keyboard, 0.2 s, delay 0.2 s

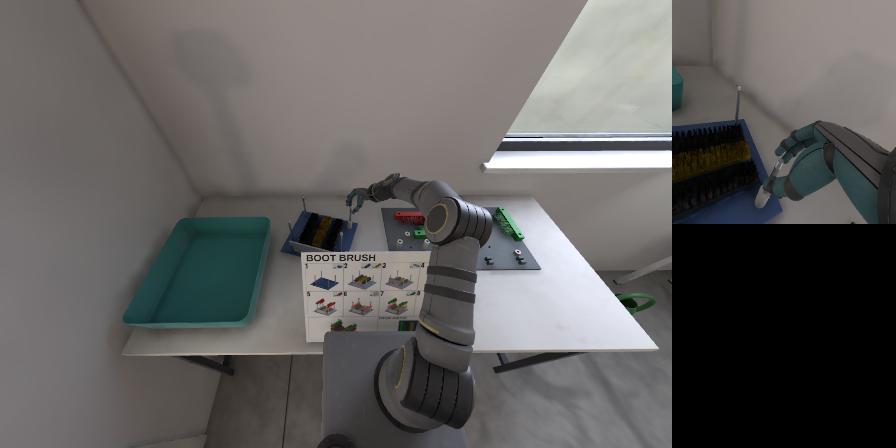R 60 620 604, -41 90 -15, -35 0 94, 29, tips 12 19 105, 20 60 106, 6 60 106. Base. Head 0 50. Camera 749, 0 77 64, 100 0 0

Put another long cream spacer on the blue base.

> d18 r5 s10 i1 q4 l2
